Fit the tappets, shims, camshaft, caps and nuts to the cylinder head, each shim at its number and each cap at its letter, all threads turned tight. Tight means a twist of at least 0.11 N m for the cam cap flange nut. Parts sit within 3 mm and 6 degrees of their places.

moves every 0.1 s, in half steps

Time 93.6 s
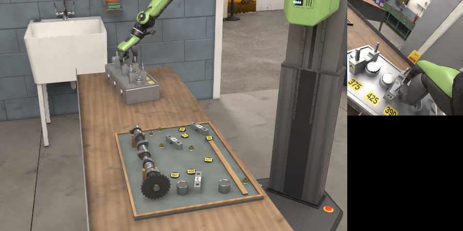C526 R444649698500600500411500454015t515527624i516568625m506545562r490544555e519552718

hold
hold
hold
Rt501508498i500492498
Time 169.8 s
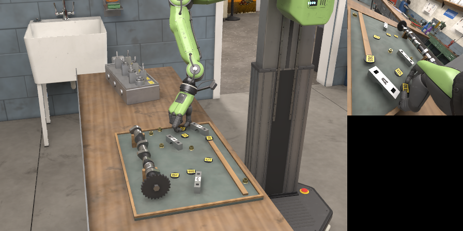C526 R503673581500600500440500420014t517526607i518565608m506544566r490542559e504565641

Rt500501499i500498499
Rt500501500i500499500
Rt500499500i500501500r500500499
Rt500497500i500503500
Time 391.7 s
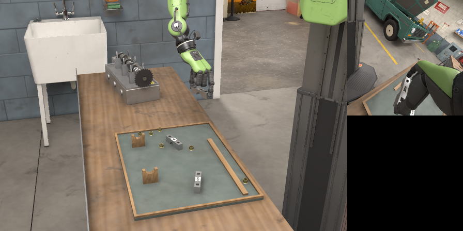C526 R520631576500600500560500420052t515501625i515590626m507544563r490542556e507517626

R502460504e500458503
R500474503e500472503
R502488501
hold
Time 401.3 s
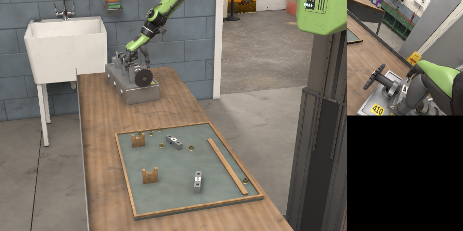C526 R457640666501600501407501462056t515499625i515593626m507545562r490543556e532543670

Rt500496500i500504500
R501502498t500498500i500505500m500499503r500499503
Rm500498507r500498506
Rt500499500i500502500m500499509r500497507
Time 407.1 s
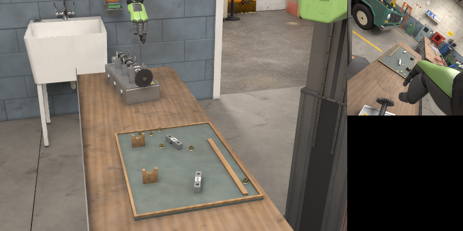C526 R466604646500600499522499402011t515529625i515565626m507544574r490540566e519525653

R500498497500500500500
R502490501498500499500
R502476504498498496500
R502468504497498495500
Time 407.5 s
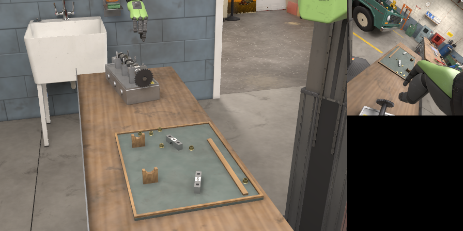C526 R466601646502600498523498403011t515529625i515565626m507544574r490540566e519524653

R502476501
R501490498500500497500
R501498498
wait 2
R500502500
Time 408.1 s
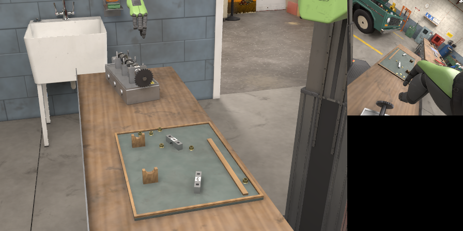C526 R466599646504600498523497403011t515529625i515565626m507544574r490540566e518524653

R500514500e502514501
R501528498e502530501
R500542500e502540501
R500552500e502544501
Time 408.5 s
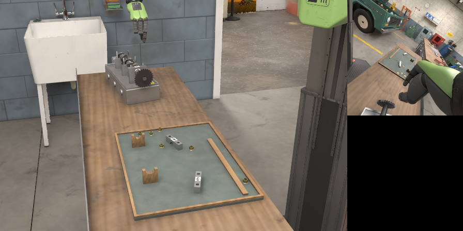C526 R467603646504600498523497403011t515529625i515565626m507544574r490540566e518529653

R500556500e502548501
R500550500e502546501
R499546502e502546501
R497546500e500546500
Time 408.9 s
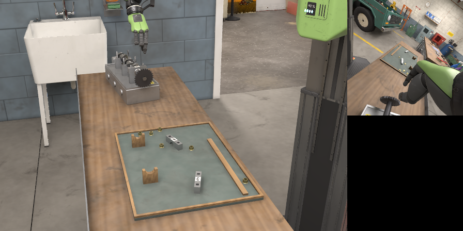C526 R467616646503600498523497403011t515529625i515565626m507544574r490540566e518540653

R498548499e500546500
R498546499e500546500
R499546502e502546501
R499540502e500544500
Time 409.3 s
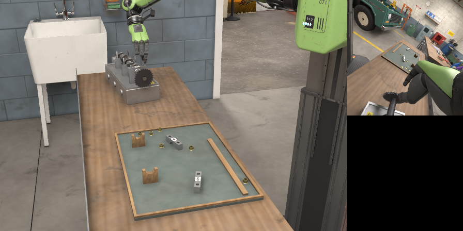C526 R467624646503600498523497403011t515529625i515565626m507544574r490540566e518550653

R500528500e500540500
R498514499e498522499
hold
hold
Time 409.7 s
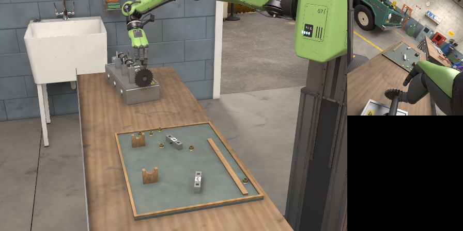C526 R466630646504600498523497403011t515529625i515565626m507544574r490540566e518555653

R503514497500500503500
R503530497502500504500
R504534498503502505500
R503528500
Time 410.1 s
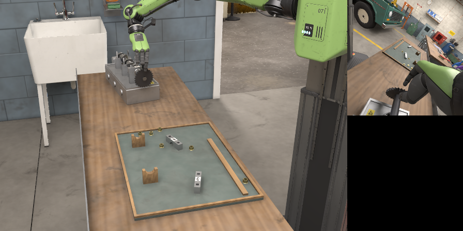C526 R467634646501600499522499403011t515529625i515565626m507544574r490540566e519555653

R501514498
R500506500502500501500
R498498499t500505500i500494500
Rt500506500i501493500
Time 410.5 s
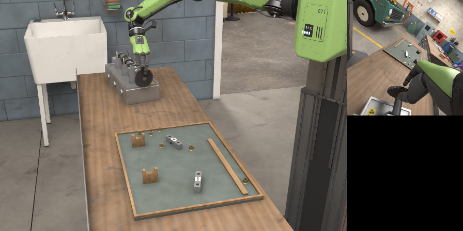C526 R467636646500600500522500402011t515529625i515565626m507544574r490540566e519556654

Rt500506500i501493500
Rt500506500i501493500
Rt500506500i501493500
Rt500506499i501493499
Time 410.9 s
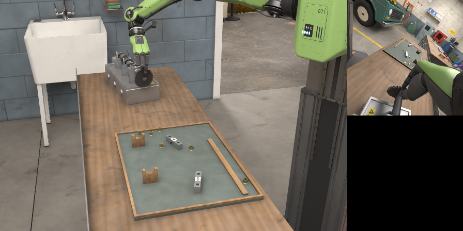C526 R467636646500600500522500402000t515536625i516555626m507544574r490540566e519556654

Rt501504498i501495498
Rt501508496i501492496m500500498r500501498
Rt501512495i502489495m500500497r500500497
Rt501512496m500500497
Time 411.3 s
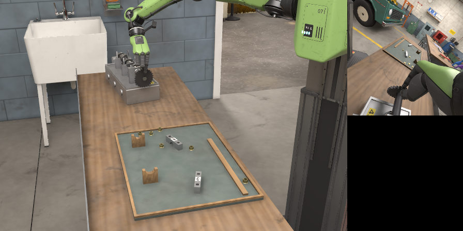C526 R467636646500600500522500402000t515537624i516553625m507544572r490541564e519556654

Rm500500497r500500497
R501498498m500500497r500500497
R498498496m500500497
R495498496500500503500m500500497r500500497
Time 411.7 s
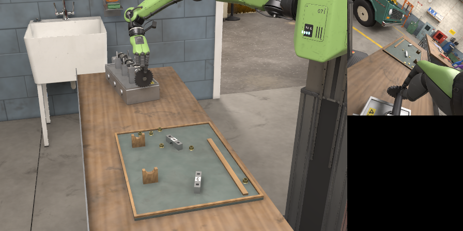C526 R467636646500600500522500402000t515537624i517553625m507544569r490540561e519556654

R495498496
R497498497502500501500m500500497r500501497
hold
hold
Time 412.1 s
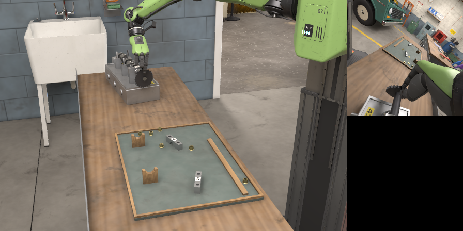C526 R466636646499600500522501402000t515537624i517553625m507544565r490541557e518556653

Rt501508497i501493497m500500498
Rt500503499i500497499m500501500
Rt500499500i500501500m500500501r500500501
Rt500498500i500502500
Rt500497500i500503500
Rt500496500i500504500
